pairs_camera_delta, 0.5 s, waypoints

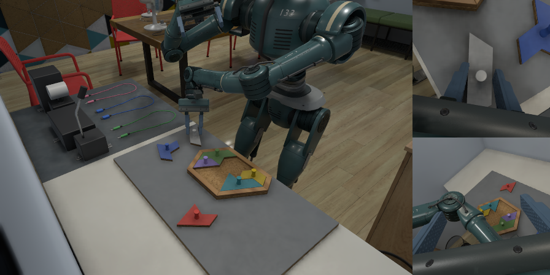R -14 -341 915, 18 85 -50, -97 24 4, 110. L -45 -23 1108, 0 100 7, -100 0 3, 36. Base. Camera 653, -2 -82 -57

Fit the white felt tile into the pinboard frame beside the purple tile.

R: position x=+0 y=+0 z=+0 | L: position x=+0 y=+1 z=+0 grip=-36 | base forward=+0 left=+0 turn_left=+0.0
